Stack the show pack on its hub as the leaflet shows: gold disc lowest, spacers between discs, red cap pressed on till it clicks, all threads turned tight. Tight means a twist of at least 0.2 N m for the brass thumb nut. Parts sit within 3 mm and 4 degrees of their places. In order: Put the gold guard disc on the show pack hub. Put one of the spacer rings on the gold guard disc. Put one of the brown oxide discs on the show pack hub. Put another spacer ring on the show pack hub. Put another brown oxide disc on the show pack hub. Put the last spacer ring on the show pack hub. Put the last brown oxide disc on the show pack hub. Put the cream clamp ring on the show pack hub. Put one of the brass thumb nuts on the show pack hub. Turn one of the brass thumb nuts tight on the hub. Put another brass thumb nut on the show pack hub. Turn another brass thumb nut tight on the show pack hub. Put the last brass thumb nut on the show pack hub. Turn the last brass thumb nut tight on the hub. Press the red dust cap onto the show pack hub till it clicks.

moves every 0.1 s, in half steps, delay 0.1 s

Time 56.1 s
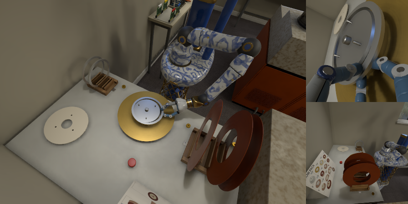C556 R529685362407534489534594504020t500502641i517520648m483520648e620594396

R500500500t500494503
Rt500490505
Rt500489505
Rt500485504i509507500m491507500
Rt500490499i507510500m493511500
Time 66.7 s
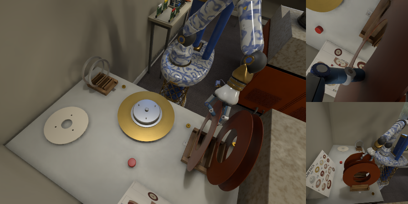C556 R573631324469588464586509449050t500508628i539524646m461524647e584542420

Rt500512492
Rt500514483
Rt500515482
R498498501t500514485i500493500m500494500
R498494501t500512487i499491500m500491500
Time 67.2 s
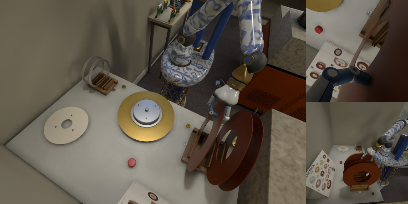C556 R573631324470588464586509449059t500515626i539530646m461530647e584542421

R500486500
R500474500
R498462501
R498458501
R500458500499498498500
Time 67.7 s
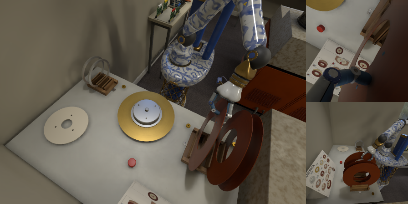C556 R573624324470588465586509449060t500515626i539530646m461531647e582541422

R500466500
R498478501
hold
hold
R500496500497500500500
hold
